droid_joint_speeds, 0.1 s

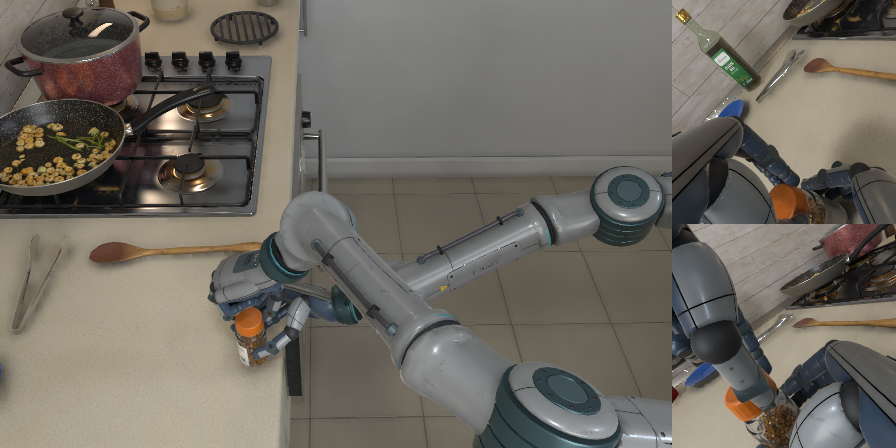R joints 83 -21 65 35 12 23 -17, 687 313 52, 26 89 -39, 96 -28 0, 38, tips 15 15 123, 21 69 123, 4 68 124, -13 68 120, -28 72 108. L joints 118 45 55 79 59 69 -137, 688 309 103, 1 2 -100, -91 -41 -2, 26, tips 15 -21 121, 23 -58 122, 8 -66 123, -8 -29 64, -17 -31 56. Torso joints 800. Camera 255 702 810, 42 -59 -69, -81 -59 1

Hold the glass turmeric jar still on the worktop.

[0.00, -0.01, 0.00, -0.01, 0.01, 0.00, -0.01, 0.76, 0.009, 0.133, -0.032, -0.005, -0.031, -0.019, -0.001, -0.028, -0.011, 0.000, 0.000, 0.000, 0.000, 0.000, 0.000, 0.00, 0.00, 0.00, 0.00, 0.00, 0.00, 0.00, 0.89, 0.000, 0.000, 0.000, 0.000, 0.000, 0.000, 0.000, 0.000, 0.000, 0.000, 0.000, 0.000, 0.000, 0.000, 0.000, 0.000]
